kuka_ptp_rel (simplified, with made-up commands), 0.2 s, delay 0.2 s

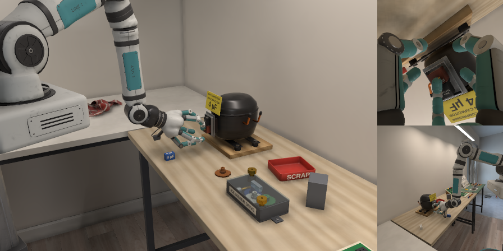R joints -15 61 115 37 -60 -3, 649 22 71, 83 -32 -45, 43 -16 89, 62, tips 0 -43 146, 41 -13 147, 25 35 147, -22 22 141, -40 -13 147. Torso joints 831. Base. Camera -208 -804 550, 66 67 -36, 71 -71 -3

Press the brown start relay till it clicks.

PTP_REL {A1 -0.06, A2 -0.02, A3 0.04, A4 0.06, A5 0.01, A6 0.01}
GRIP(78.3)
SET_ring({ring_x -3.4, ring_y 5.1, ring_z 1.0})
